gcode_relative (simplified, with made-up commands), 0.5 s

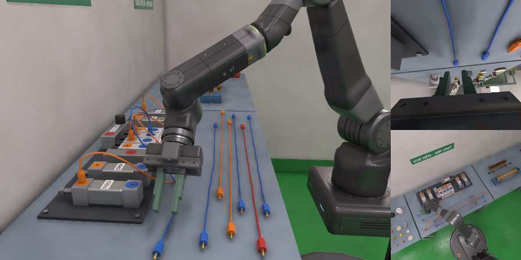R 560 358 857, 7 77 -64, -100 8 0, 24. Base. Camera 457 857 1194, 9 -93 -34, -100 -9 -1

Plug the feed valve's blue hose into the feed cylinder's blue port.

G91 G1 X1.7 Y13.7 Z-9.2
